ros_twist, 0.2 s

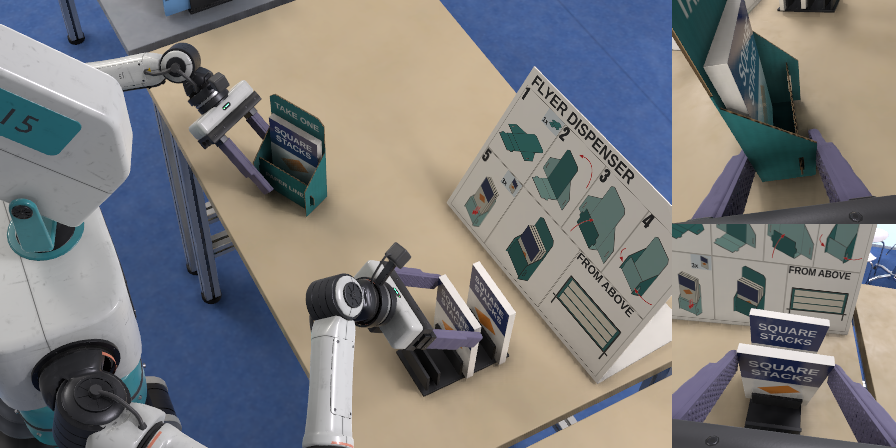R 590 -203 145, 75 6 -66, 7 -100 0, 104. L 471 239 25, 40 -68 -62, -86 -50 0, 58. Base. Camera 99 -971 1573, 22 55 -80, 92 -39 -1

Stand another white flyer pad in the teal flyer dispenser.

right_twist: {linear: {x: 0.001, y: 0.004, z: 0.138}, angular: {x: 0.00, y: 0.00, z: 0.00}}
right_gripper: {position: 0.098}
left_twist: {linear: {x: 0.000, y: 0.000, z: 0.000}, angular: {x: 0.00, y: 0.00, z: 0.00}}
left_gripper: {position: 0.054}
cmd_vel: {linear: {x: 0.000, y: 0.000}, angular: {z: 0.00}}
